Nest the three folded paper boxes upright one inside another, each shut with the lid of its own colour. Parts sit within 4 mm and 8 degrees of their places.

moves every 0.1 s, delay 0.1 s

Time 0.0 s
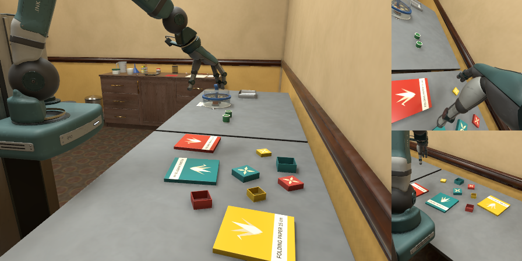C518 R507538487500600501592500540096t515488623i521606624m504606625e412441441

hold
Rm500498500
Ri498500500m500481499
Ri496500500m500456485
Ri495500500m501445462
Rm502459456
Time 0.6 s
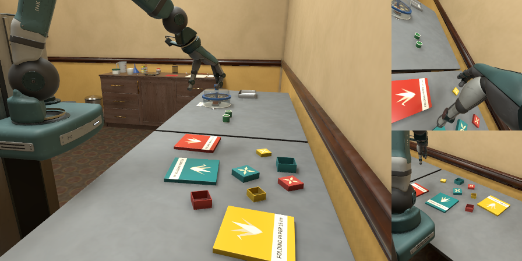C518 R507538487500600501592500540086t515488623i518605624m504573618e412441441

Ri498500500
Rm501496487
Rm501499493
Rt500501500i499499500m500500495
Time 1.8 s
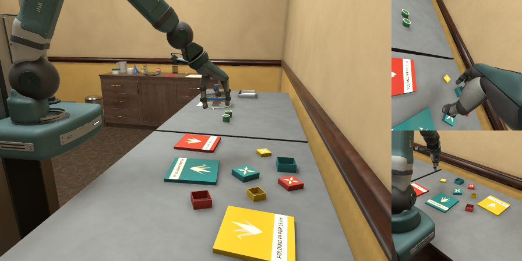C518 R515549465506599491593497537037t515512625i516583626m506544573e418442439

R519523452493502496500t500509499i500491499m500499500
R518523452493501496500t501522496i502478496m500500497
R518523452493501496500t500498500i500502500m499500500
R518523452493501497500m500500501
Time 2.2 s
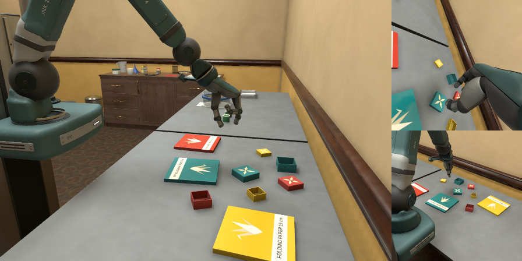C518 R523559445511598481594496535014t516526623i516567624m506543572e428445436

R518523453493501497500
R518524453492501497500
R517526454492501498500i500501500
R517527457493501498500
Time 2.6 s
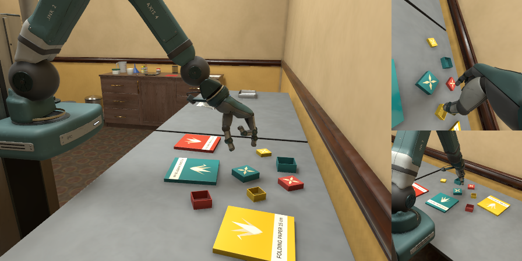C518 R530569425514595471594497534034t515513624i515581625m506543574e439451431

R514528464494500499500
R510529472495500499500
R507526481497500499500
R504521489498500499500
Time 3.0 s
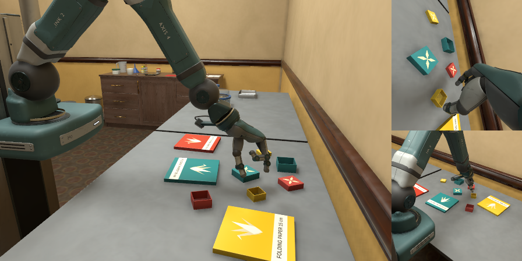C518 R535581411515592463594498534035t515512624i515581625m506543574e449460425

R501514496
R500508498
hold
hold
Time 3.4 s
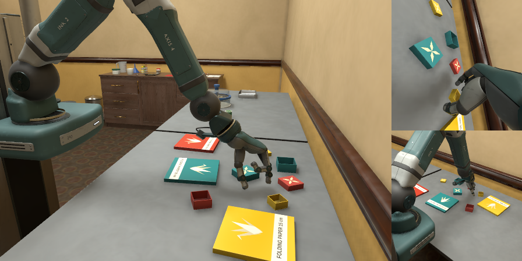C518 R536587409515591462594498534035t515512624i515581625m506543574e454464423

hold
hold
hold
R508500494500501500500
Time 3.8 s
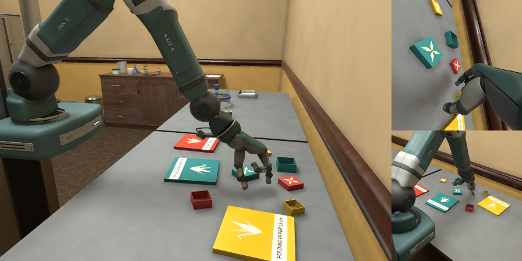C518 R536587409515591462594498534035t515512624i515581625m506543574e454464423

R517500487500502500500
R525501481500503500500
R529500477500503500500
R530500477499503500500
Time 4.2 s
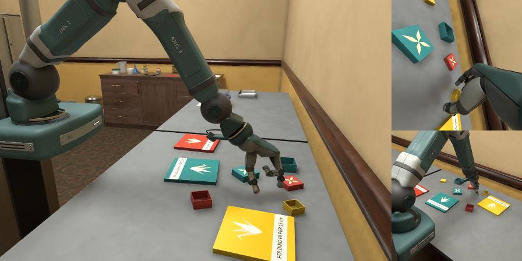C518 R544587403514591461595498531035t515512624i515581625m506543574e457467421

R527500478
R520500484499502499500
R513499490
R506499495
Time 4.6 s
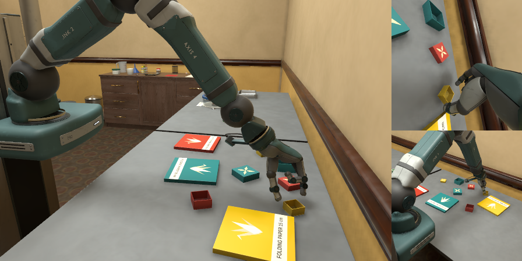C518 R554587395513591460596498528035t515512624i515581625m506543574e461474418

R503499497
hold
hold
hold
R500506499t500503500i500498500
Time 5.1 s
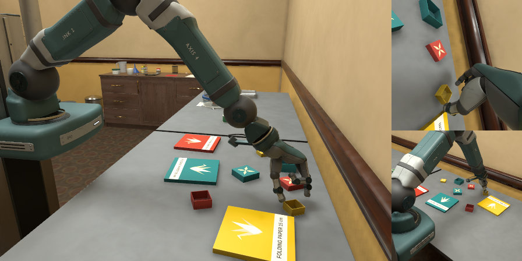C518 R555587394513591460596498528035t515512624i515581625m506543574e462475417

R499513498m500500499
R499514498t500502500m500501500
R499511499t500502500i500498500m500500499
Rm500500501
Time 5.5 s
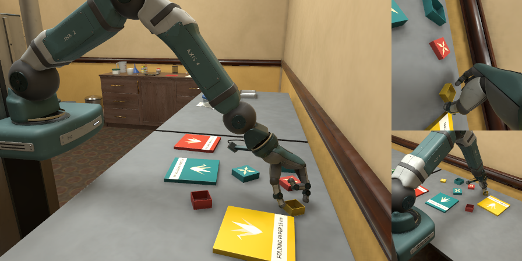C518 R555591393513591460596498527032t515515624i515579625m506543574e463477416

R500502500i500498500m500500499
Rt500502500i500498500m500500501
Rm500500499
Rt500510500i500490500m500500501
Rt500502500i500498500m499500500
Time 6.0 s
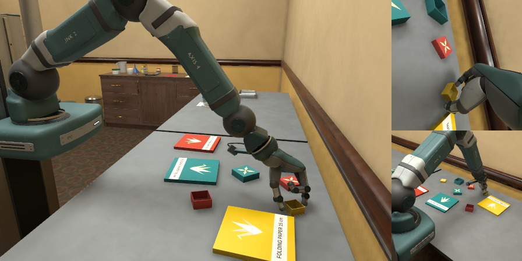C518 R555592393513591460596498527028t516517624i515576625m506544574e464478416

Rt500502500i500498500m500500499
Rt500504500i500496500m500500501
Rt500504500i500495500m500500501
Rt500504500
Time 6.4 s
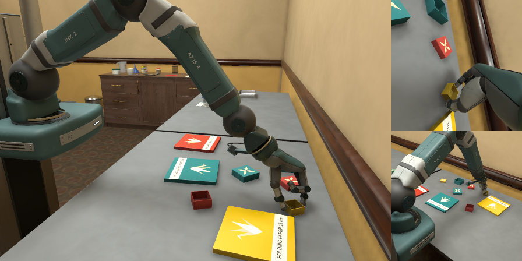C518 R555592393513591460596498527021t516521624i515572625m506543573e464478416

Rt500501499i500498499m500500499
hold
Rm500500498
Rt500502500i500499500m500500498
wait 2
R500500500502502500500
R501500499505505501500i500498500
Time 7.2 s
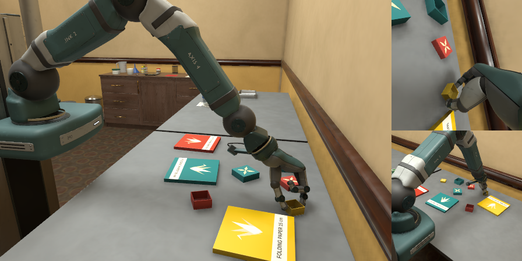C518 R555592393513591460596498527020t516522624i515571625m506543572e464478416

R501500499508509502500
R501500498510511502500
R501500498509511502500
R500498499508509501500
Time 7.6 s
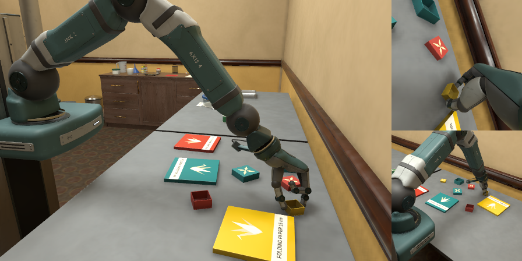C518 R555592393507595468599498516020t515522624i515571626m506543572e464479416

R499489500
R497480500
R488476501
R477476503499499500500
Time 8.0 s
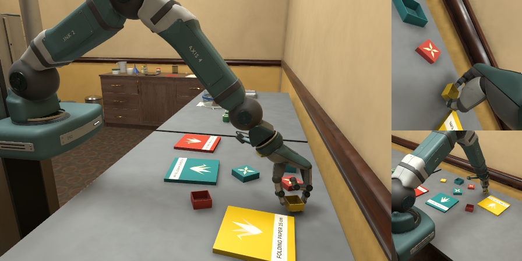C518 R554588393504597475600498508020t515522624i515571626m506543572e462476416

R465482505498498500500
R456490506498498500500
R451497507498498501500
R450500507498498501500
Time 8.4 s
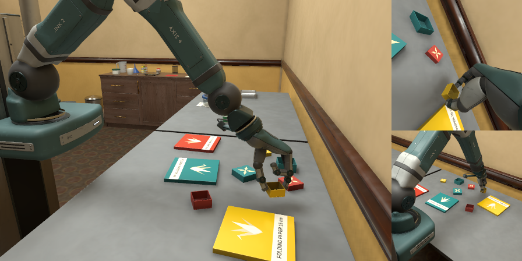C518 R541581395506596472599497510020t515522624i515571626m506543572e453464418

R450500507498498500500
R451500506498498500500
R452501506498498501500
R455502506498498501500
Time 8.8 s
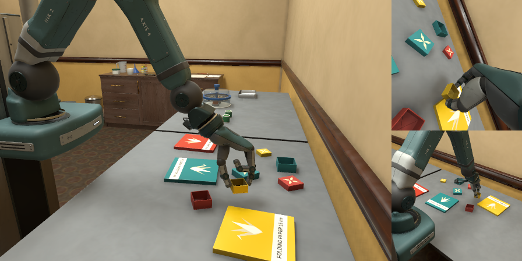C518 R520580399507595469599497513020t515522624i515571626m506543572e443455419

R462503505498499500500
R470505504499499500500
R480508502
R489509501
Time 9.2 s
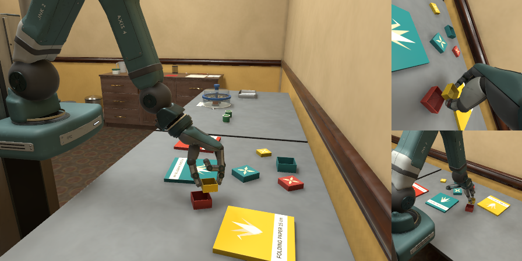C518 R503582402507594467599498515020t515522624i515571626m506543572e437451421

R494507500500500501500
R498504500
hold
R500500500
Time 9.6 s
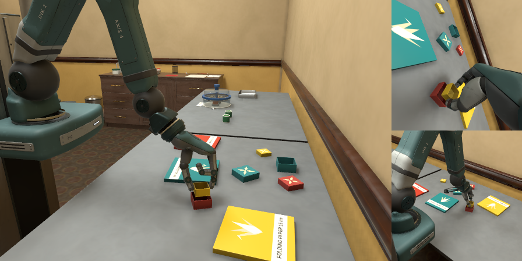C518 R500584402507594466599498515020t515522624i515571626m506543572e438452420

hold
hold
hold
R500502501500499500500
R500505502500499501500
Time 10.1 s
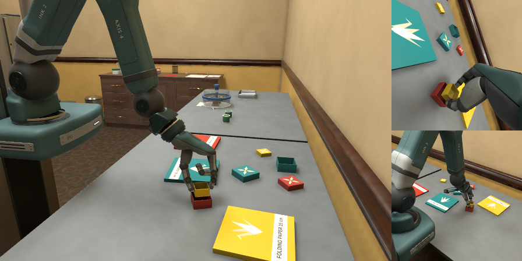C518 R500585402507594466599498515020t515522624i515571626m506543572e438452420

R500507502500499501500
R500507501
R500507500
R500506500
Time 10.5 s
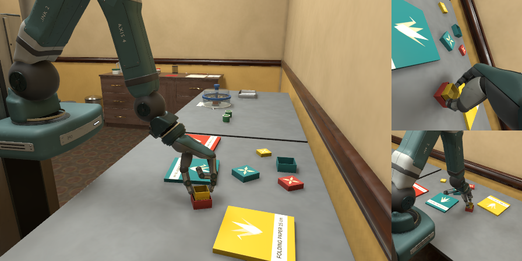C518 R500587403506594466599500516020t515522624i515571626m506543572e440453420

R500504500
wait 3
Rt500501500i500499500
Rt499500500i500499500
Rt500498500i500502500
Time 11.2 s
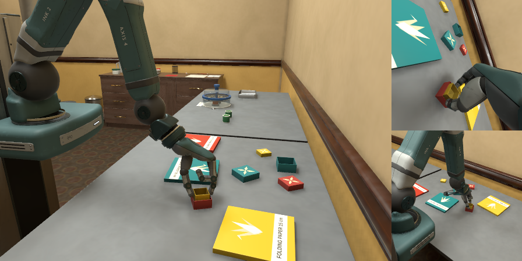C518 R500589403506594466599499516020t515522624i515571626m506543572e442455419

Rt500495500i500504500
Rt500494500i500507500m500500501
Rt500496500i500505500m500500502
Rt500499500i500502500
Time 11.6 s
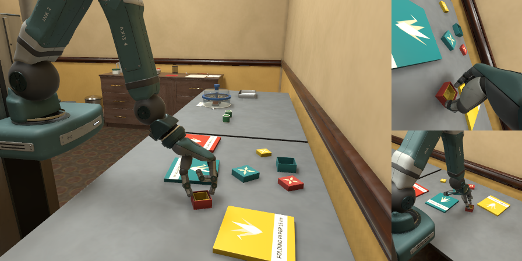C518 R500589403506594466599499516026t515518624i515575626m506543572e442455419

hold
Rm500500501
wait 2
R501489501t500494500i500506500
R503478504
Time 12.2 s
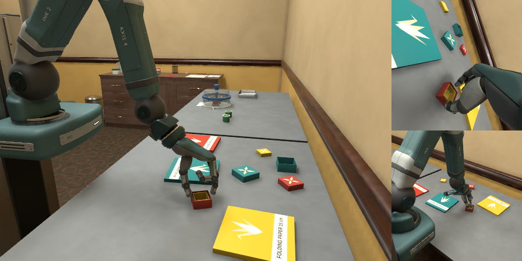C518 R500589403506594466599500516028t515517624i515577626m506543574e442455419

R511475515502498500500
R521480527504497500500
R528489536505496500500
R530495541506496500500
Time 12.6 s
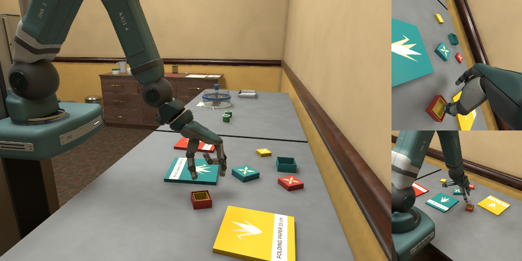C518 R506579410507595470598499519037t515511624i515583626m506543574e436450424

R531499543506496500500
R532500544506497500500
R531500545506497501500
R531499544506498501500
